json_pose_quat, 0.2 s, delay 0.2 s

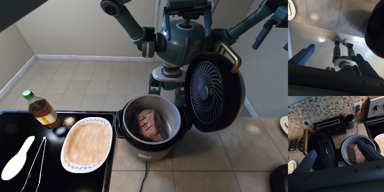R 435 -108 1493, 73 12 -67, 7 -99 -10, 110. L 386 229 1436, 0 0 -100, 0 -100 0, 110. Camera 855 -252 1684, -65 3 -76, 0 100 3
{"right": {"position": [0.435, -0.108, 1.493], "rotation": [0.061, -0.913, -0.010, -0.403], "gripper": 0.110}, "left": {"position": [0.386, 0.229, 1.436], "rotation": [0.000, -1.000, 0.000, 0.000], "gripper": 0.110}}

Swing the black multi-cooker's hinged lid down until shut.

{"right": {"position": [0.424, -0.014, 1.530], "rotation": [0.055, -0.865, -0.010, -0.498]}}
